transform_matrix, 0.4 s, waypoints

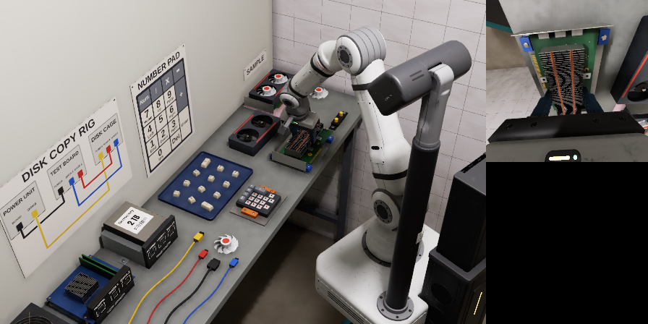R 531 -115 61, 10 -31 -95, 94 34 -1, 55. Base. Camera -601 993 1328, 60 -46 -66, -63 -77 -4
matrix: -0.325 0.940 0.104 0.531 0.888 0.341 -0.308 -0.115 -0.325 -0.008 -0.946 0.061; gripper: 0.055
base: 0.000 0.000 0.000

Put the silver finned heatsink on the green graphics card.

matrix: -0.326 0.940 0.104 0.535 0.888 0.342 -0.309 -0.115 -0.325 -0.009 -0.946 0.059; gripper: 0.044
